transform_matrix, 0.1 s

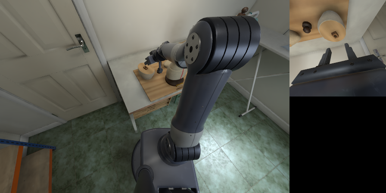R 597 123 187, 55 36 -76, -54 84 1, 46. Base. Camera 10 154 664, 53 0 -85, 0 -100 0
matrix: -0.637 -0.543 0.547 0.597 -0.406 0.840 0.360 0.123 -0.655 0.007 -0.756 0.187; gripper: 0.046
base: 0.000 0.000 0.000

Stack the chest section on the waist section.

matrix: -0.558 -0.645 0.522 0.604 -0.465 0.764 0.448 0.121 -0.688 0.007 -0.726 0.171
